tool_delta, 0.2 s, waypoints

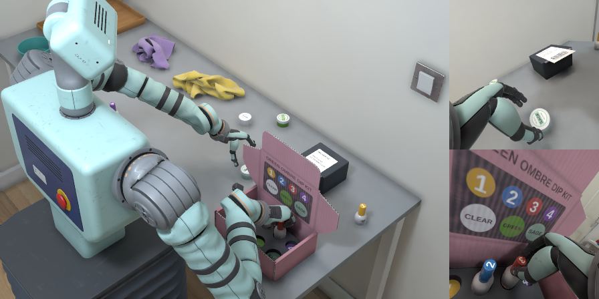R 149 1233 1090, 14 93 35, 99 -16 5, 11, tips 12 25 104, 17 50 106, 3 48 105. L 57 1247 1360, 23 93 -27, -75 -1 -66, 55, tips 12 -6 105, 18 -73 106, 3 -73 105. Base. Camera 2070, 0 67 75, 100 0 0

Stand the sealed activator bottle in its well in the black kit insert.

R498499507500500500489t502516495i500488495m500496499 L500500511500500500501t500500500i500500500m500500500 B500500500
